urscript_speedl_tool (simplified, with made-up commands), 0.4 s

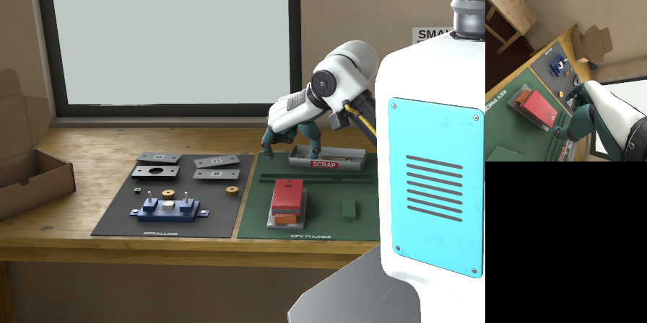R 66 515 1247, 5 91 42, -99 0 12, 41, tips 15 8 124, 15 86 126, 6 43 74, -10 40 66, -22 39 60. Base. Camera 1429, -2 39 92, 100 5 0

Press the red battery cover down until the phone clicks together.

halt
